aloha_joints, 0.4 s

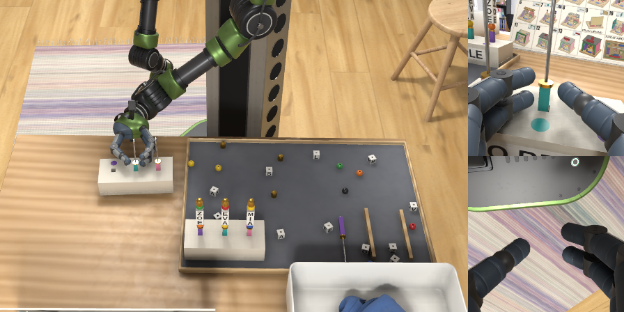R joints -21 -12 37 14 -64 10, 73 -199 548, 0 0 -100, 100 0 0, 27, tips 0 -23 145, 12 22 147, -12 22 147. L joints -33 1 57 -121 -52 -136, 544 172 890, 65 76 1, 76 -65 2, 20, tips 0 19 146, 12 -18 147, -12 -18 147. Torso joints 726. Base. Camera 1283 1043 2102, -54 -42 -73, -63 78 2
[-0.579, 0.019, 0.997, -2.117, -0.912, -2.374, 0.16, 0.000, 0.019, 0.146, 0.012, -0.018, 0.147, -0.012, -0.018, 0.147, -0.359, -0.211, 0.642, 0.247, -1.109, 0.168, 0.22, 0.000, -0.023, 0.145, 0.012, 0.022, 0.147, -0.012, 0.022, 0.147, 0.726, 0.000, 0.000, 0.000]

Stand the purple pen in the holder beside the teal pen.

[-0.660, -0.027, 1.139, -1.995, -0.936, -2.450, 0.17, 0.000, 0.020, 0.146, 0.012, -0.019, 0.147, -0.012, -0.019, 0.147, -0.359, -0.210, 0.642, 0.248, -1.109, 0.168, 0.22, 0.000, -0.023, 0.146, 0.012, 0.021, 0.147, -0.012, 0.021, 0.147, 0.726, 0.000, 0.000, 0.000]
